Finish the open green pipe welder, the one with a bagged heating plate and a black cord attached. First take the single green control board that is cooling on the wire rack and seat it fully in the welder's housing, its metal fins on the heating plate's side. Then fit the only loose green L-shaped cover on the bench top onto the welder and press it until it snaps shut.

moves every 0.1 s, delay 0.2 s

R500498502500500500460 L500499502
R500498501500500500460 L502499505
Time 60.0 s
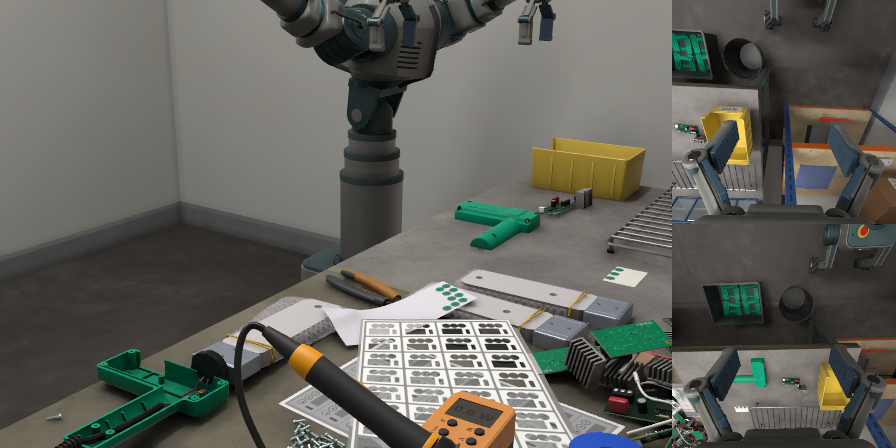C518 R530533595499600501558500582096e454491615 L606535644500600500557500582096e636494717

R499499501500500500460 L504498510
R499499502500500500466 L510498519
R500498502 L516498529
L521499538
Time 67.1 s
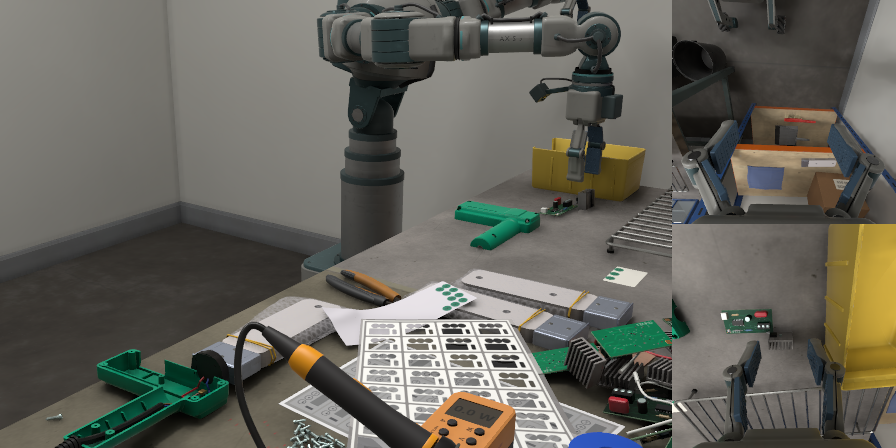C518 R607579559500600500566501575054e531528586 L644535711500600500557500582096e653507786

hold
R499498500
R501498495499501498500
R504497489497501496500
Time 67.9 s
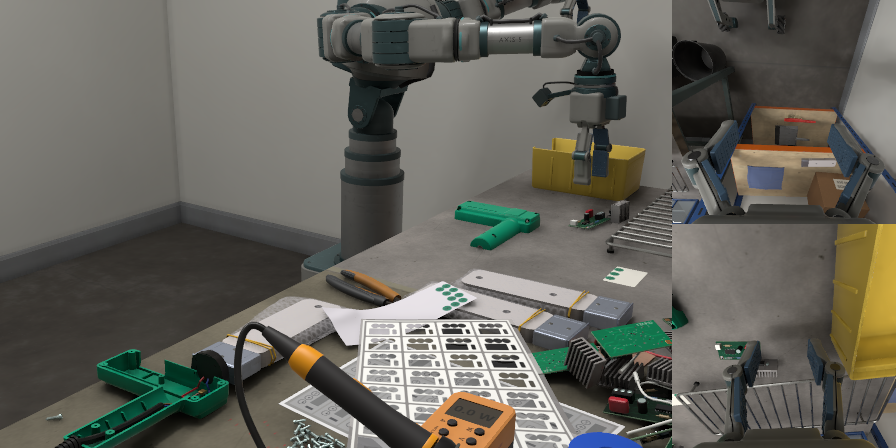C518 R610579553505600495567500574054e532528586 L643535711500600500557500582096e653507786

R509509478494502493500
R503517491496501497500
R501515498
R499510501499500499500
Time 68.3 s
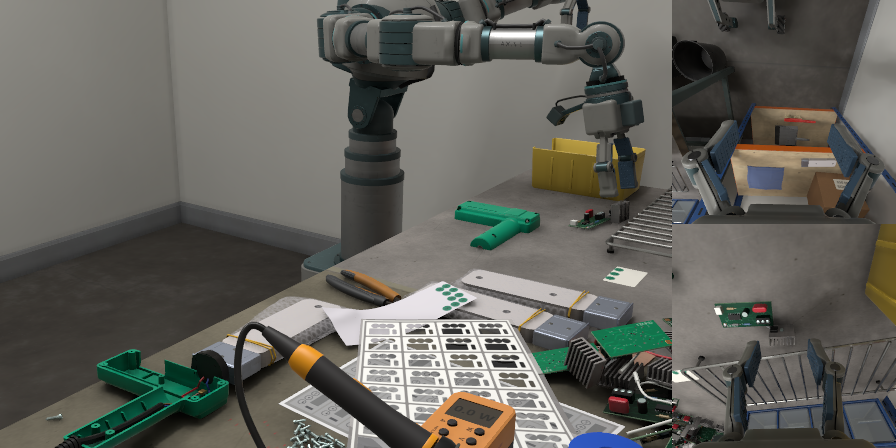C518 R615580540517597484571499571054e535529587 L643535711500600500557500582096e653507786

R499503501
hold
hold
hold
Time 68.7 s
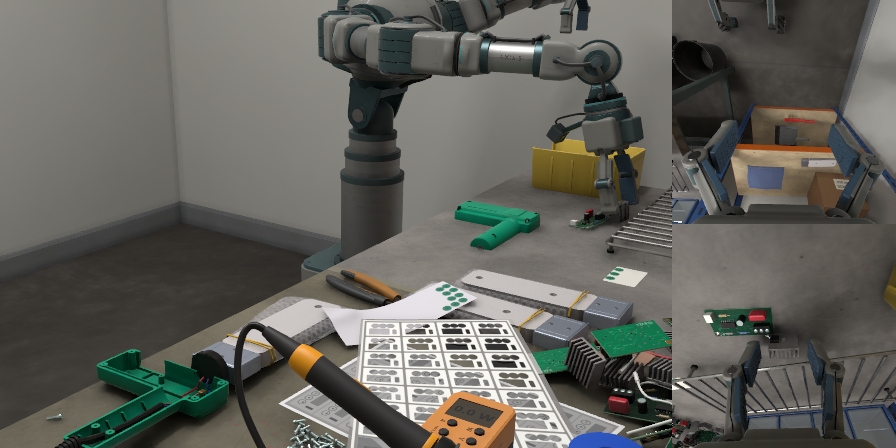C518 R616587539518597482571500570054e535532587 L643535711500600500557500582096e653507786

R499498502500500500460
R499498502500500500460
R499498501500500500460
R499498501500500500465
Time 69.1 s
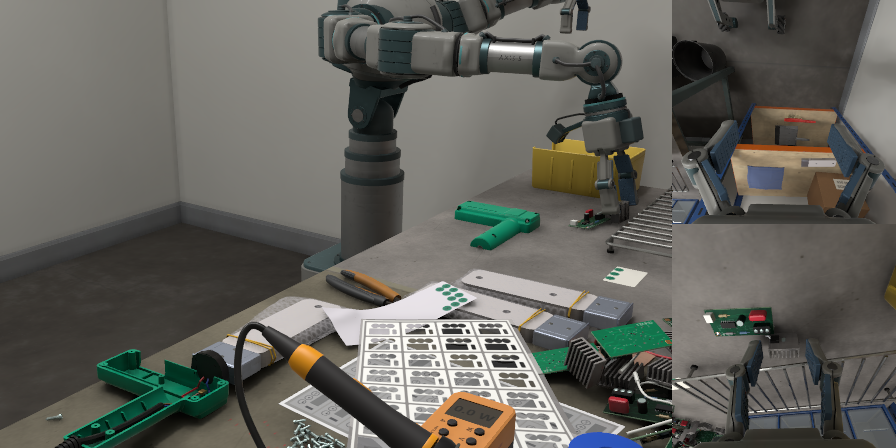C518 R615587539518597482571500570043e535532587 L643535711500600500557500582096e653507786

hold
hold
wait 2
R499495501
R499489501
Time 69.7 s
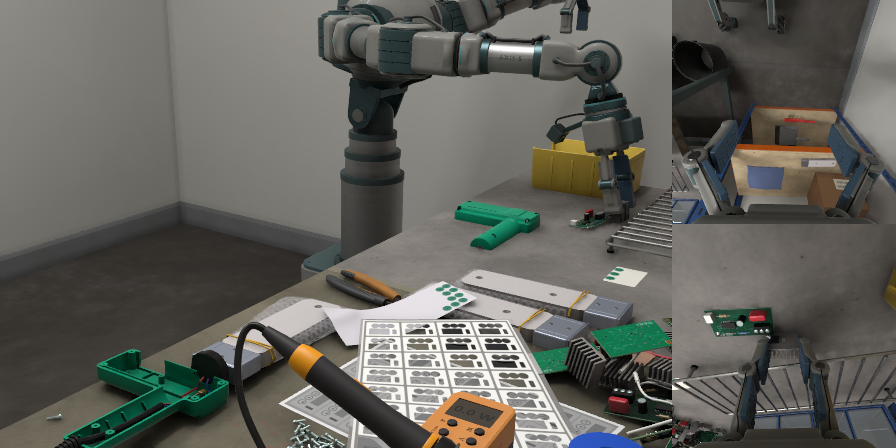C518 R615587539518597482571500570032e535532587 L643535711500600500557500582096e653507786

R498479500
R495469498
R492465495
R490469493
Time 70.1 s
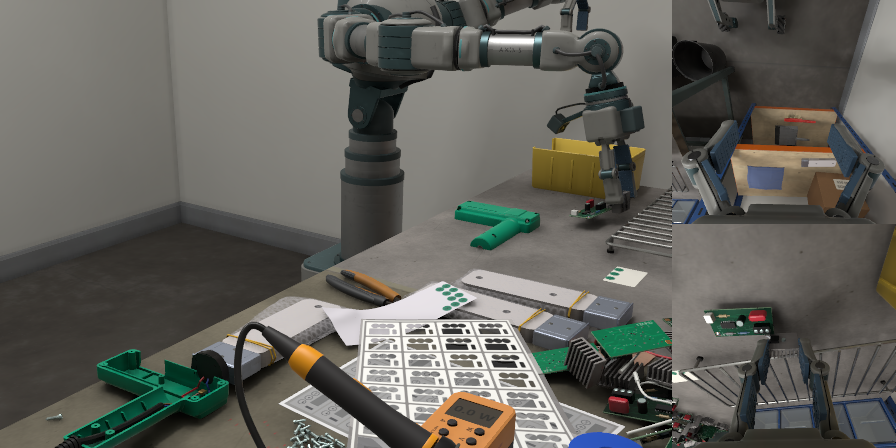C518 R615581538518597482571500570032e534530587 L644535711500600500557500582096e653507786

R490476493
R493484495
R496491498
hold
